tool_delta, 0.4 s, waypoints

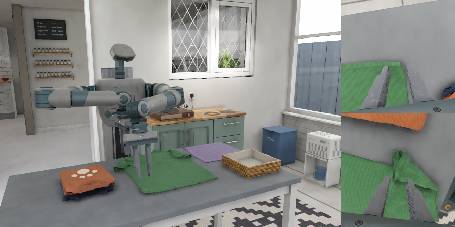R -227 425 1270, 0 100 0, -54 0 84, 34. L -110 437 1011, 10 97 -21, -91 0 -42, 34. Base. Camera 517, 0 19 98, 100 1 0

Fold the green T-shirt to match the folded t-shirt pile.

R493508504500500445500 L500502503501498499500
